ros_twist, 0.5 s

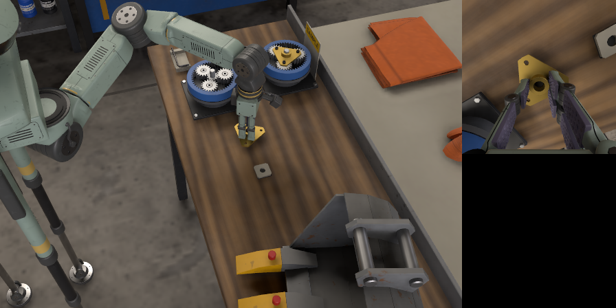R 728 -84 40, 0 0 -100, -56 -83 0, 29. Base. Camera 336 -988 1181, 22 58 -79, 94 -35 0

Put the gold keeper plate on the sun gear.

twist: {linear: {x: -0.009, y: 0.050, z: 0.087}, angular: {x: 0.00, y: 0.00, z: 0.00}}
gripper: {position: 0.000}
cmd_vel: {linear: {x: 0.000, y: 0.000}, angular: {z: 0.000}}
